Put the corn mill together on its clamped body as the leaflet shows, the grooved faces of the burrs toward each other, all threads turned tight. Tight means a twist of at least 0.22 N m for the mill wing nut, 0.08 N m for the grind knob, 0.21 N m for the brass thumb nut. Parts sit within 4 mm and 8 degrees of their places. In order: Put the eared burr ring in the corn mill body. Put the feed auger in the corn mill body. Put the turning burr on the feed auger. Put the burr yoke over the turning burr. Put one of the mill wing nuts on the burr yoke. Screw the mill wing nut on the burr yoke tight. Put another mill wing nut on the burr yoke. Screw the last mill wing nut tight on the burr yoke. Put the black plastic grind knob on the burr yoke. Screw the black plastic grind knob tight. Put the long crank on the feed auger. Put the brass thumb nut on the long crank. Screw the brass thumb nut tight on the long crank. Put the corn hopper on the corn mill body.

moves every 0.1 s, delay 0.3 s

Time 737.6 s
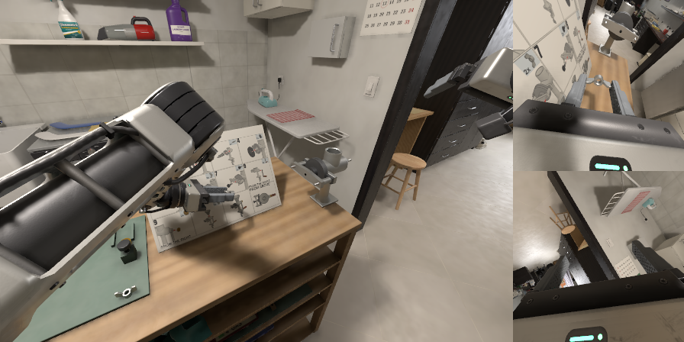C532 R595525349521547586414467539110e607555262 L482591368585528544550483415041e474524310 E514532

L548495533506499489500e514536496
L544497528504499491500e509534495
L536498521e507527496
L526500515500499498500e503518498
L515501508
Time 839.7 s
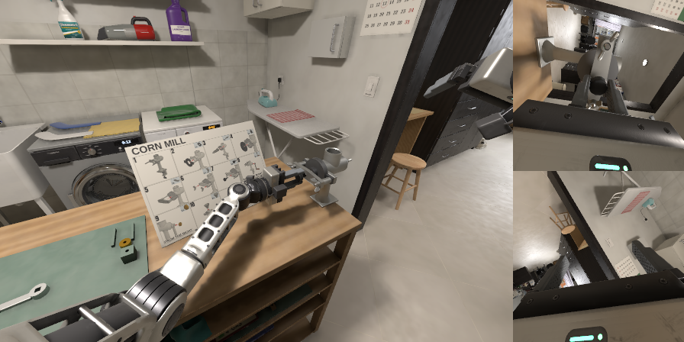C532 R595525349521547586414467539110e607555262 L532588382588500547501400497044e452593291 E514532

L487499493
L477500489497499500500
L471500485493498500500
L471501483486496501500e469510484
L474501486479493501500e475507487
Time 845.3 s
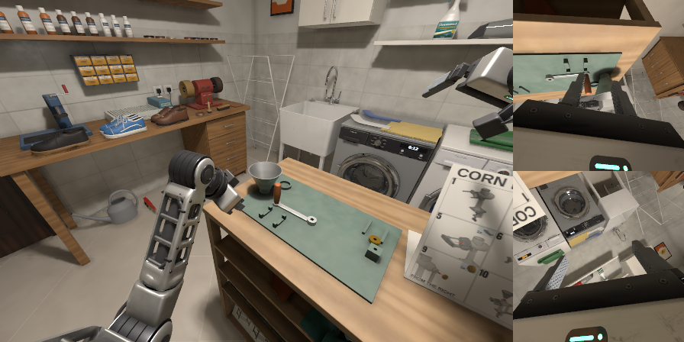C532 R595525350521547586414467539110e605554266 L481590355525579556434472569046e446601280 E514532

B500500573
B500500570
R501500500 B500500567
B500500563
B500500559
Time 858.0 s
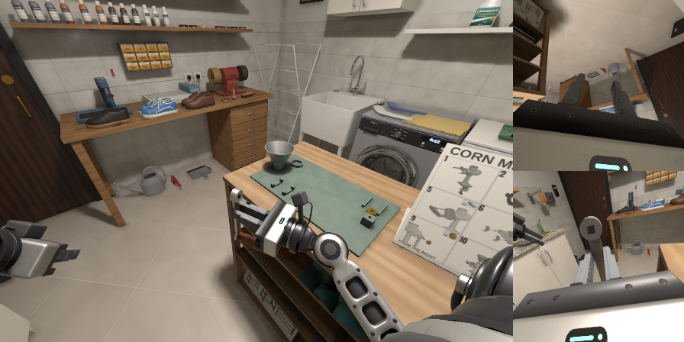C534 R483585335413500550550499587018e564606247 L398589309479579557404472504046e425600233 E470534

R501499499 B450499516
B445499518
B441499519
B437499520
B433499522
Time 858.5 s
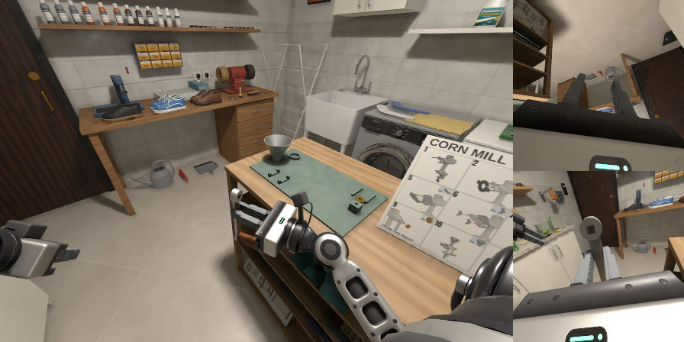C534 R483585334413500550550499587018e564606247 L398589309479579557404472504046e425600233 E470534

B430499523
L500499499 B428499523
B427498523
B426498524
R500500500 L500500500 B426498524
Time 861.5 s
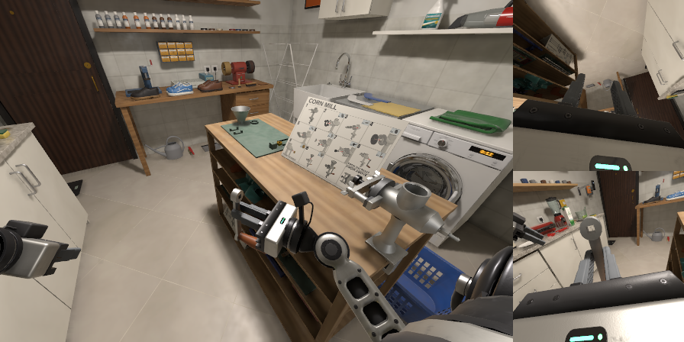C534 R484585334413500550550499587018e565606247 L398589310479579557404472504046e425600233 E470534

B466503424
B468503427
B471502433
L499500500 B475501441
B479501451
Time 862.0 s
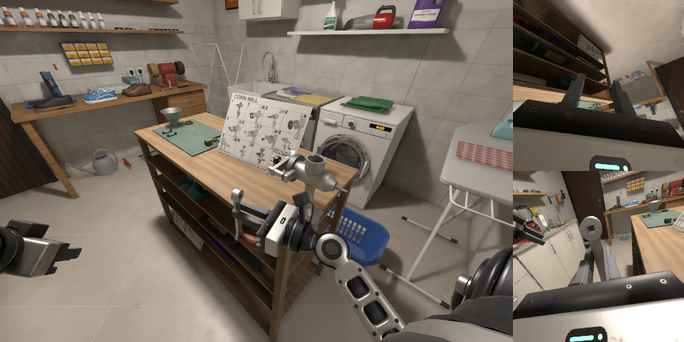C534 R484585335413500550550499587018e565606247 L398589310479579557404472503046e425600234 E470534

R499500500 B483501462
R498500500 L499501499 B488500474
L499501499 B494500487
R498500501 L498500499
hold
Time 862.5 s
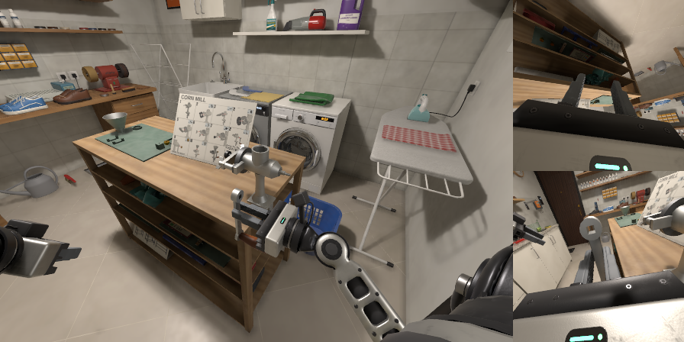C534 R484585335413500550550499587018e564606247 L398589310479579557404472503046e425600234 E470534

L499500500
R501499499 L501500500
hold
hold
R501500501
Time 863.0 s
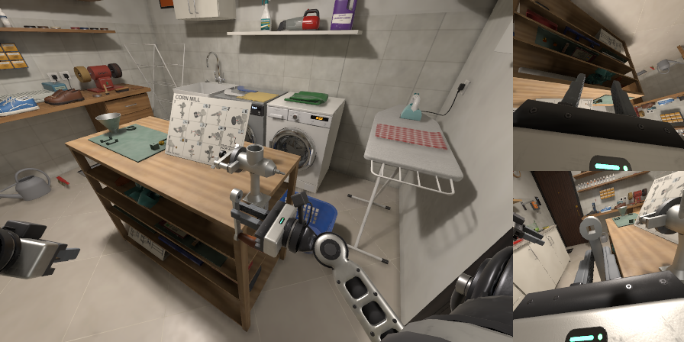C534 R483585335413500550550499587018e564606247 L398589309479579557404472504046e424600233 E470534

R507502506
R514504512
R525507520
R533510528
R540512534500501500500
R543513537
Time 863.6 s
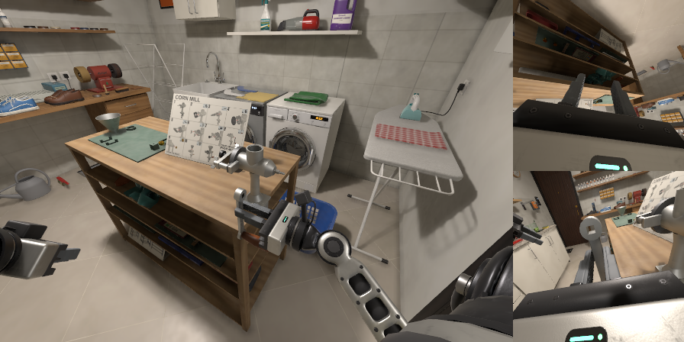C534 R487586338413500550550499587018e568605250 L398589309479579557404472504046e425600233 E470534

R545513537
R545513537
R541513535500501499500
R535511532
R519507525
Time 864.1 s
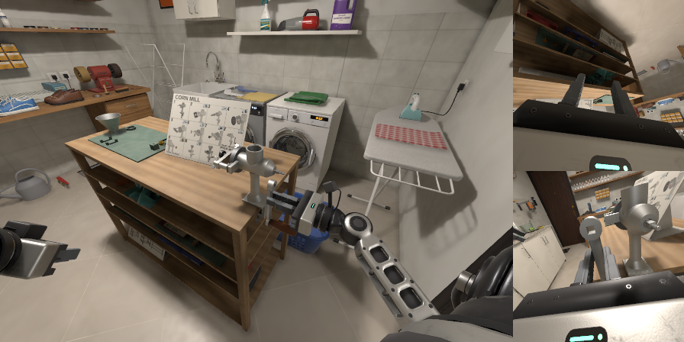C534 R509593356413500550550499587018e574603261 L398589309479579557404472504046e425600233 E470534

R503504518
R496502509
hold
hold
hold
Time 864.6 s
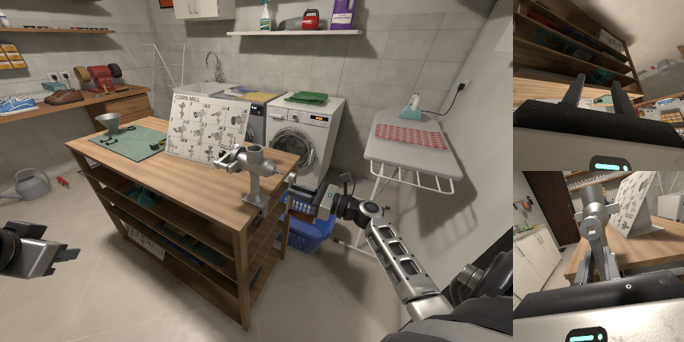C534 R520597370414500551551499586018e574602270 L398589309479579557404472504046e425600233 E470534

R499499500
R498499501
R496498503501500500500
R496498504502500500500
R495499504502500500500
R495499503502500500500
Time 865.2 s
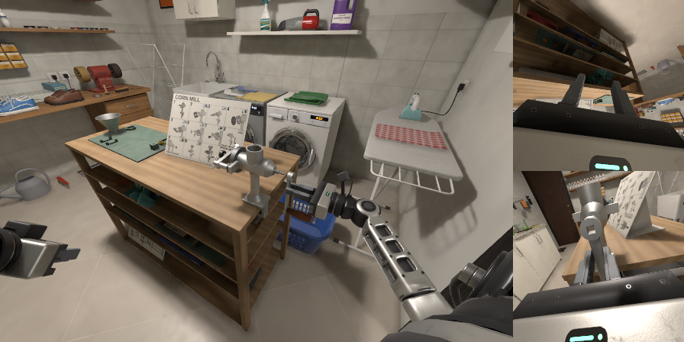C534 R520597370414501551551499586018e573602271 L398589309479579557404472504046e425600233 E470534

R495499503
R495499503
R495499503
R496500503
R496500503
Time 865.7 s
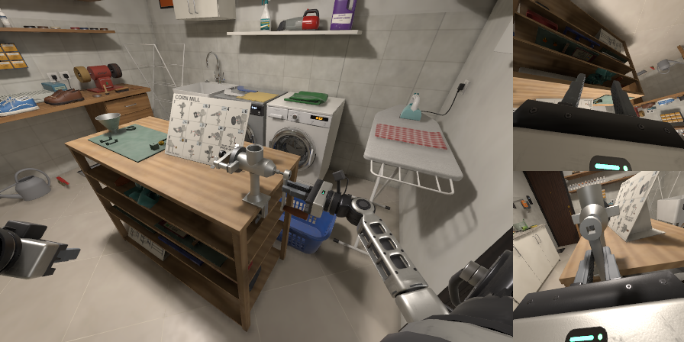C534 R517597372414499551551496586018e571603273 L398589309479579557404472504046e425600233 E470534

R495499503
R494499502
R495499502
R495500503
R495499503
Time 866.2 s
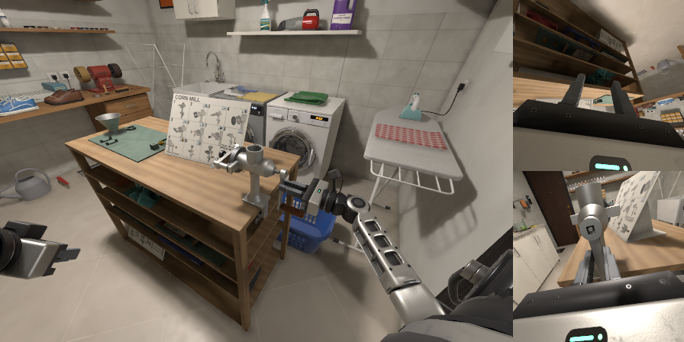C534 R515597374414499551551496586018e570603275 L398589309479579557404472504046e425600233 E470534

R495499503
R495499503
R495499503
R495499503
R496499502
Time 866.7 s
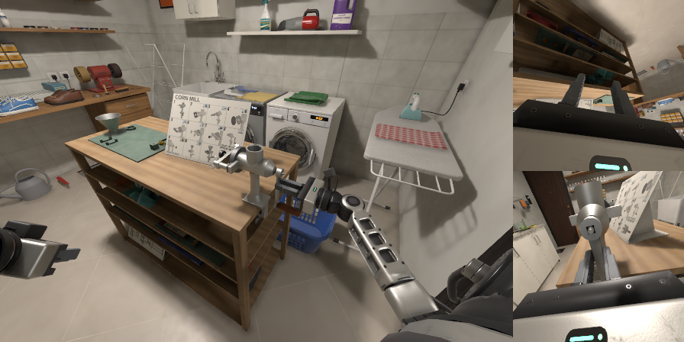C534 R512597376414499551551496586018e569603277 L398589309479579557404472504046e425600233 E470534

hold
R498499500
hold
hold
R500499500
hold
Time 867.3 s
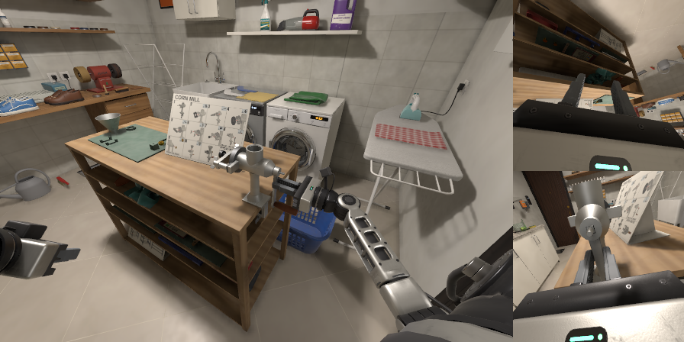C534 R510597377414499551551496586018e568603277 L398589309479579557404472504046e425600233 E470534

hold
hold
R499500500500500500518
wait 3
R502501499
R507500496
R513499490
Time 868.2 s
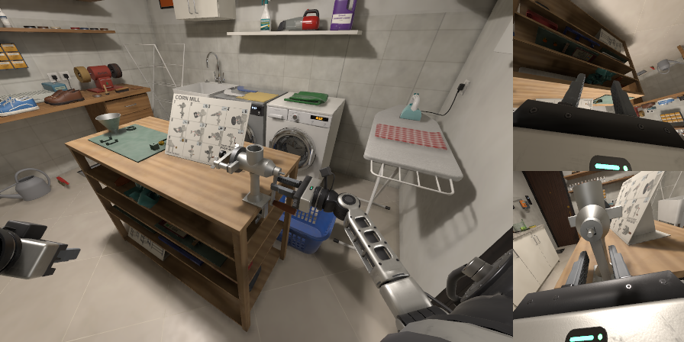C534 R510597377414499551551496586036e568603278 L398589309479579557404472504046e425600233 E470534

R518498482
R515496474
R500491464
R487488459
R481487461
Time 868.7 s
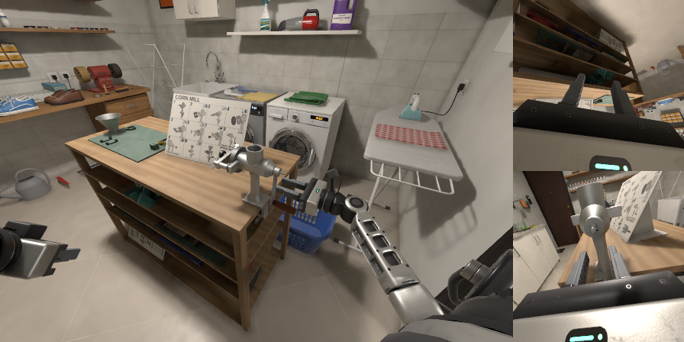C534 R516596371414499551551496586036e572603270 L398589309479579557404472504046e425600233 E470534

R482488467
R487491475
R492495484
R496498492
R498499498
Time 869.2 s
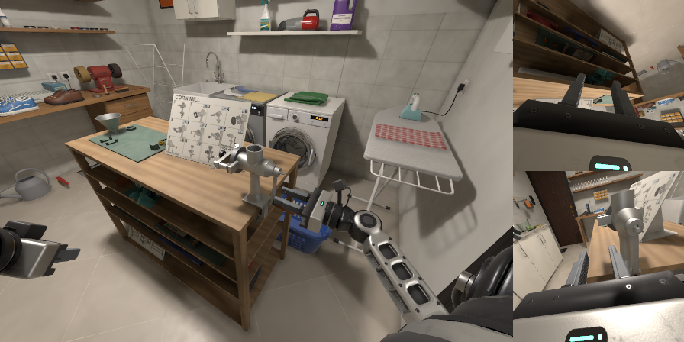C534 R509590352414499551551496586036e575603254 L398589309479579557404472504046e425600233 E470534

hold
hold
B500500501
B500500507
B500500518
B500500530
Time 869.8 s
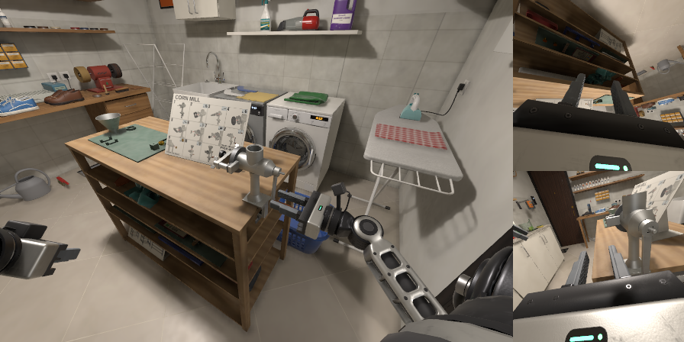C534 R508589349414499551551496586036e575603253 L398589309479579557404472504046e425600233 E470534

R499500500 L499500499 B500500542
B500500552
R499500500 L499500499 B500500560
B500500567
B500500573
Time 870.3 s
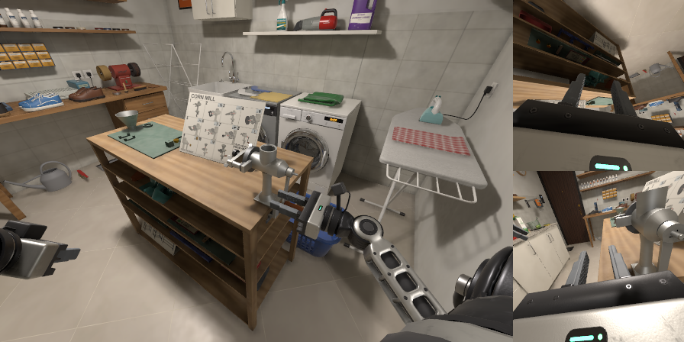C534 R508589349414499551551496586036e574603254 L398589309479579557404472504046e424600232 E470534

B500500577
R499500499 B500500579
B500500580
B500500579
B500500576
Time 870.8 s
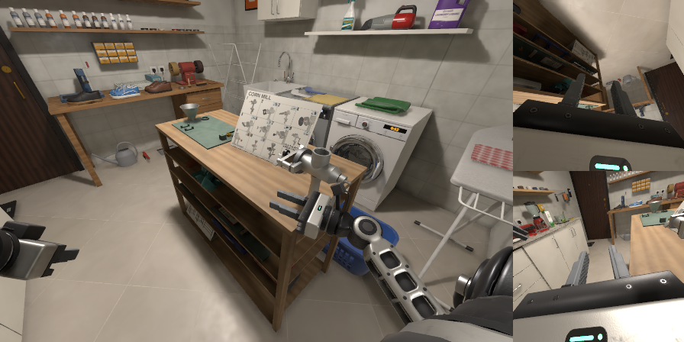C534 R507589349414499551551496586036e574603255 L397589309479579557404472504046e424600231 E470534

B500500571
R501500500 B500500565
B500500557
B500500548
R501500500 B500500538
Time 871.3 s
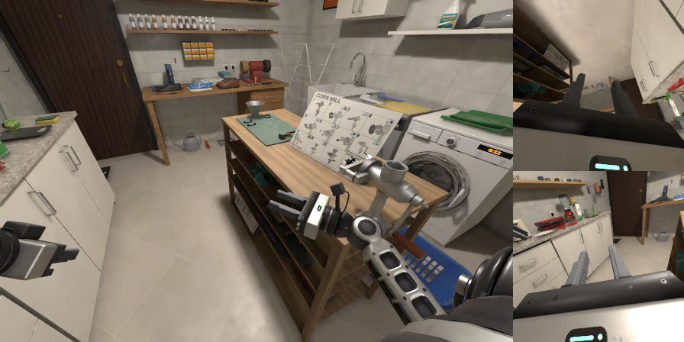C534 R507589349414499551551496586036e574603254 L397589309479579557404472504046e424600231 E470534

B500500527
R501500500 B500500515
R502500500 L501500501 B501500504
B505500497
B511500494
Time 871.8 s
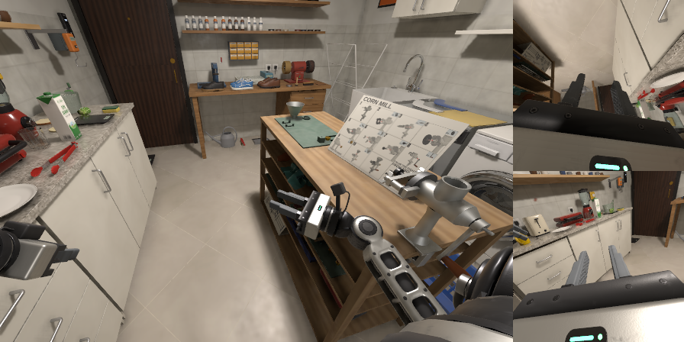C534 R508589349414499551551496586036e575603253 L397589309479579557404472504046e424600233 E470534

B517500492
B523500490
B529500487
B535499484
B540499482
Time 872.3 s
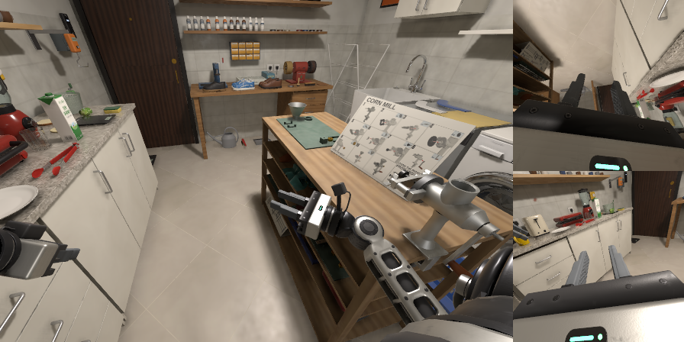C534 R508589349414499551551496586036e574603254 L398589309479579557404472504046e424600235 E470534

B545499480
L500500501 B549499477
B554499475
B558499473
B562498472
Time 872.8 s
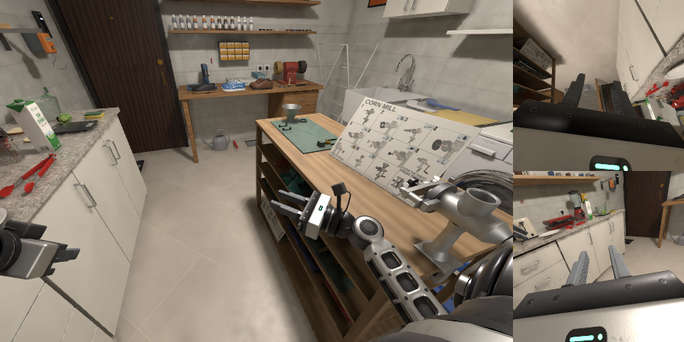C534 R508589349414499551551496586036e574603255 L398589309479579557404472504046e423600237 E470534

B565498470
B568498468
B571498467
B573498467
B574498466
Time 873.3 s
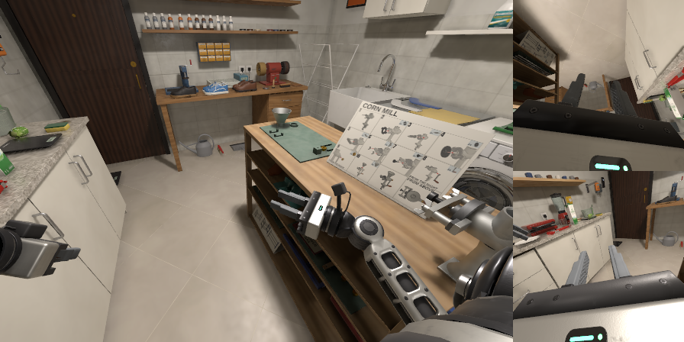C534 R508589349414499551551496586036e573603255 L398589310479579557404472504046e423600238 E470534

B575498466
B575497465
B575497465
B574498466
L501500500 B574498466
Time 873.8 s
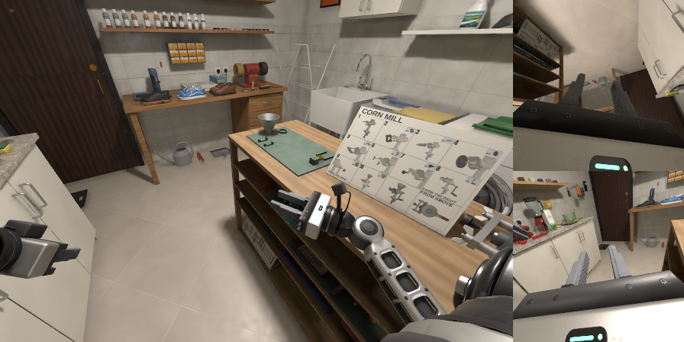C534 R508589349414499551551496586036e573603255 L398589310479579557404472504046e423600238 E470534

B572498467
B570498468
B567498469
B564498470
L500500500 B561498472
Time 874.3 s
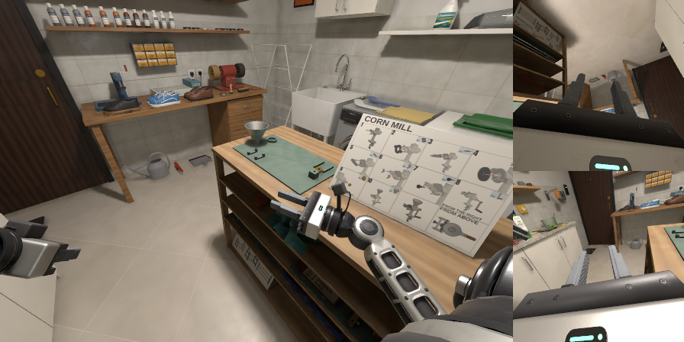C534 R508589349414499551551496586036e574603255 L398589310479579557404472504046e423600237 E470534

B558499474
B553499475
B548499477
B543499480
B539499483
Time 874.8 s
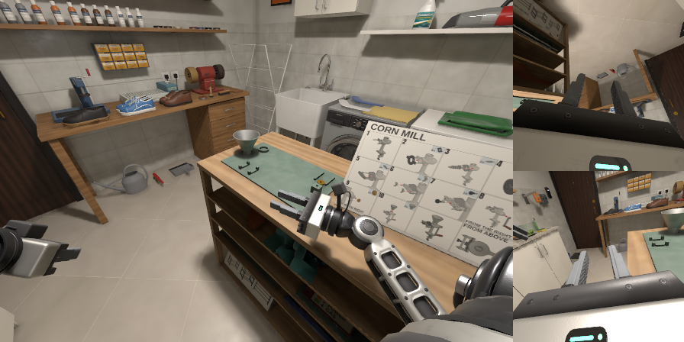C534 R508589349414499551551496586036e574603254 L398589310479579557404472504046e423600236 E470534

L499500499 B533500485
B527500487
B521500490
B516500493
R500500500 B510500496
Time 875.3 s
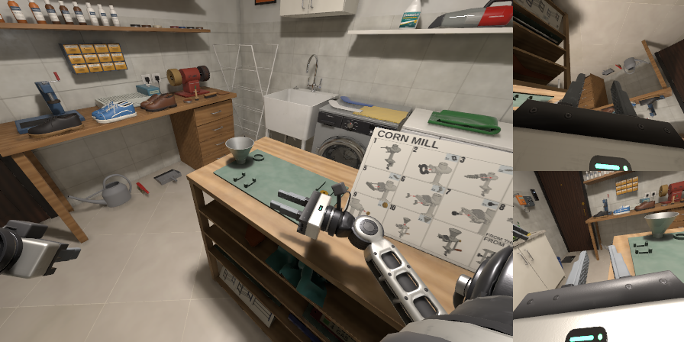C534 R508589349414499551551496586036e574603253 L398589309479579557404472504046e424600234 E470534

hold
hold
R501500500500500499500
R506502506500503494500
R513503512501506488500
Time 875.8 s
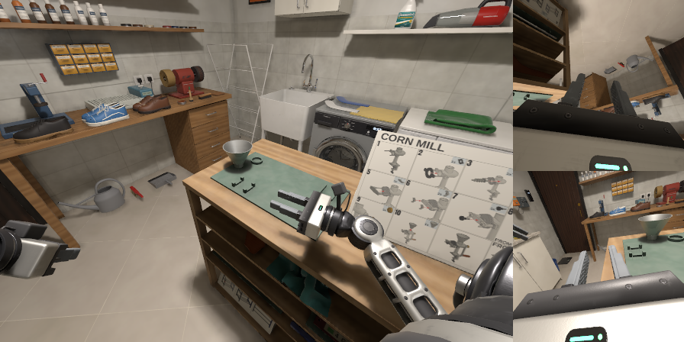C534 R508589349414499551551496586036e575603253 L398589309479579557404472504046e425600233 E470534

R523505519501509480500
R530506525501510472500e532480520
R535507528501510468500
R537507529500510466503
R537507528498507466500
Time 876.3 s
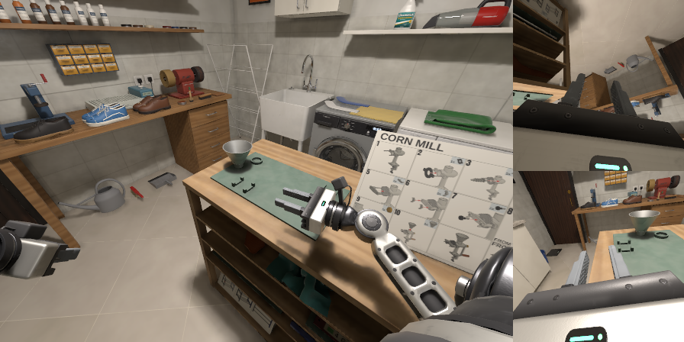C534 R515591355421517559557483581036e585597259 L398589309479579557404472504046e425600233 E470534

R535506526494503466500
R533507521487498468500
R530507518482494471500
R526506514480492476500e514445551
R524504512481491479500
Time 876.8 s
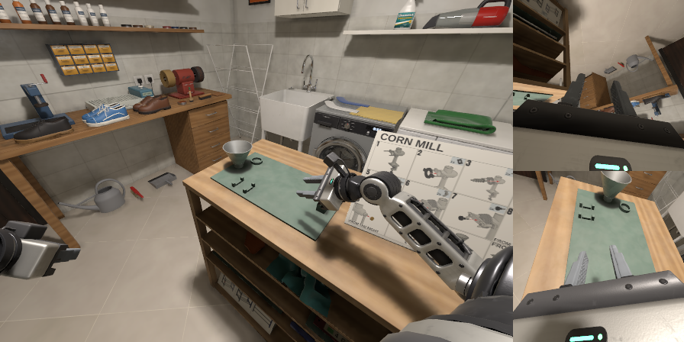C534 R533595369452561563544455577039e597582279 L398589309479579557404472504046e425600233 E470534

R522503510482492481500
R521503509483493484500e487479533
R520503509484493486500e478497529
R517504508484493486500
R517509509483493486500
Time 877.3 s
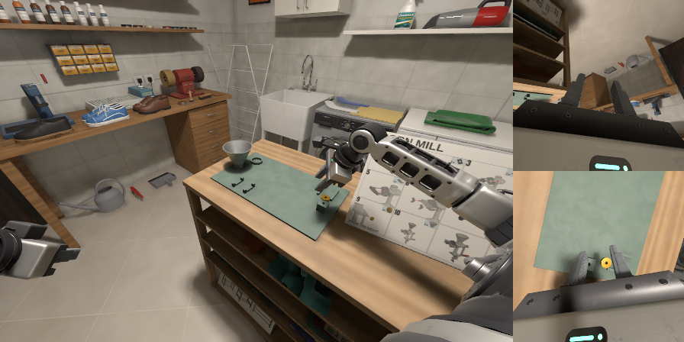C534 R547598376478592531516472595039e598560302 L398589309479579557404472503046e425600233 E470534

R516515508484493487500
R511519506490496492500
R505519503
R501512501500500499500
hold
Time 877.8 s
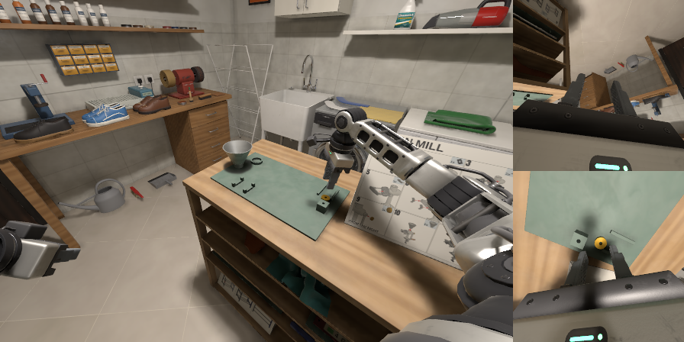C534 R556603380498600501500499600039e584562315 L398589309479579557404472504046e425600233 E470534

hold
R500500500
R500502500
R500510501
R500519501501500500500
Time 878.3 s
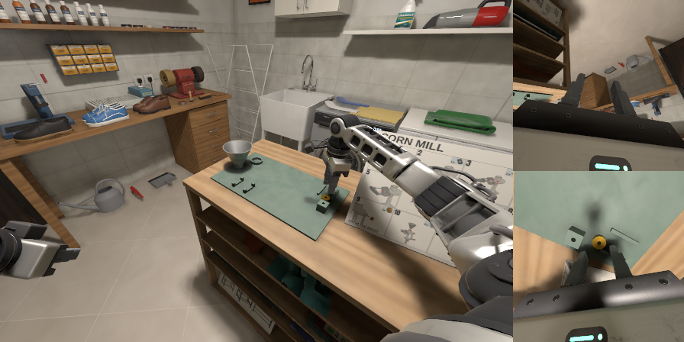C534 R557607381500600500500500600039e583563315 L398589309479579557404472504046e425600233 E470534

R499523501
R499522500
R500521500
R501518500
R500510500
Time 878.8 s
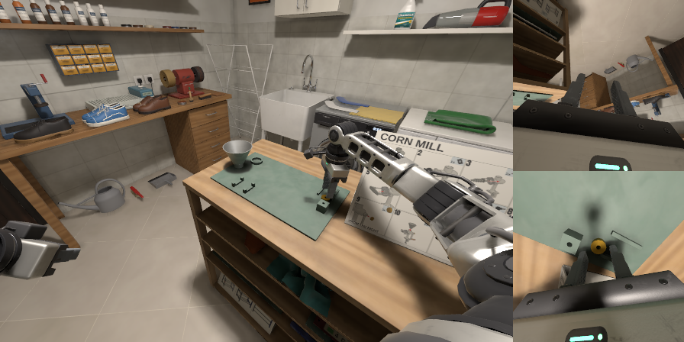C534 R557615381500600501500499600039e582566314 L398589309479579557404472504046e424600233 E470534

hold
hold
hold
R500500500
R500500500500500500461
hold
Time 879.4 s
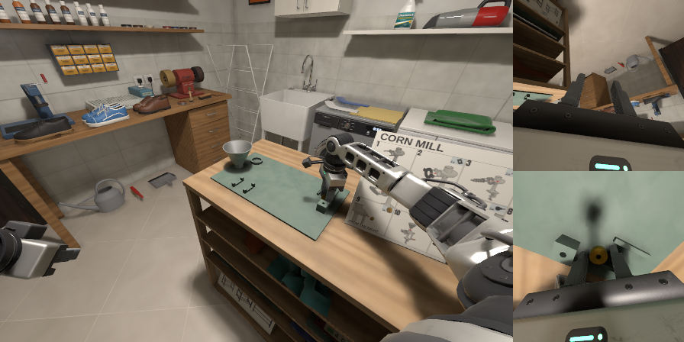C534 R557621381500600501500499600039e582567313 L398589309479579557404472504046e425600233 E470534

hold
hold
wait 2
R500490500
R499479500
R496466498
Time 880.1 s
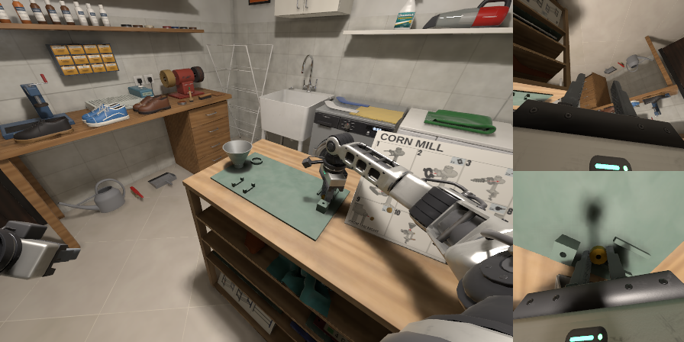C534 R557621381500600501500499600027e582567313 L398589309479579557404472504046e425600233 E470534

R491461494500497501500
R480466488501485504500
R468476481502472508500
R461485475503466509500
R457488473505465510500e509500493
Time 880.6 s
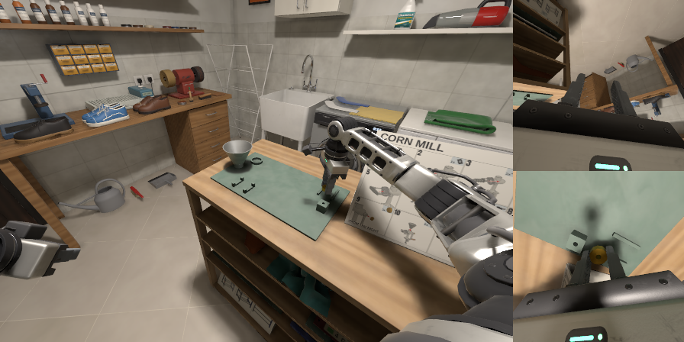C534 R552605379497600502491498600027e584563314 L398589309479579557404472504046e425600233 E470534

R455489472506465509500e507500494
R455489472507466509500
R455489472508466509500
R455489472510466509500
R455489472511466509500
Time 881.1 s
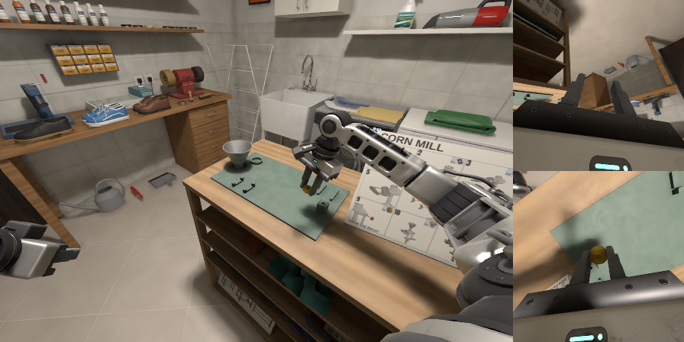C534 R530598365480598504436484575027e588564311 L398589309479579557404472504046e425600233 E470534

R456489472512467508500
R456489473514467508500
R456489473515468508500
R456489473516468508500
R456488473517469507500
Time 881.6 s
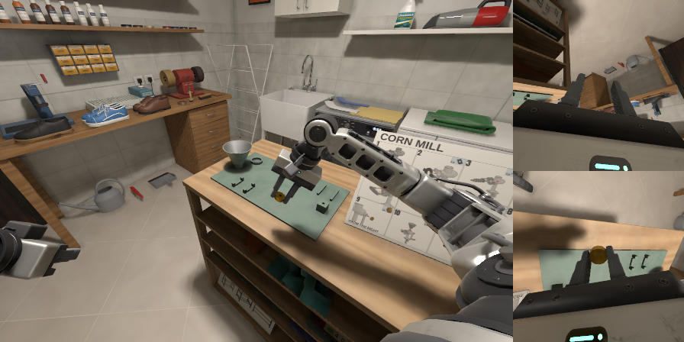C534 R507592350462592507410461518027e585567311 L398589309479579557404472504046e425600233 E470534

R456488473518470507500
R456488472519471507500
R455487471521471507500
R455487471522472507500
R455488472522474507500
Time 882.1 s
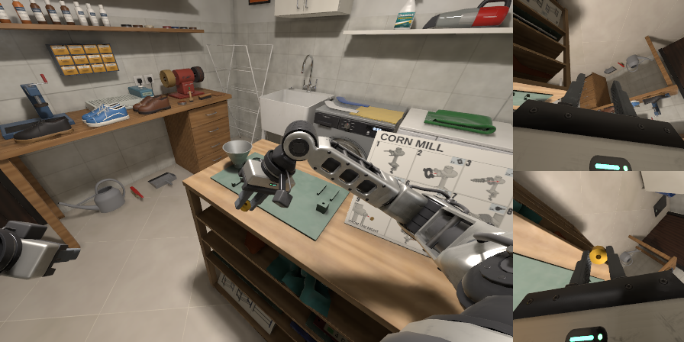C534 R483586335446584509423455454027e575573314 L398589309479579557404472504046e425600233 E470534

R458489474521476507500
R467490479517481505500
R477493485512488504500
R488496492506494502500
hold
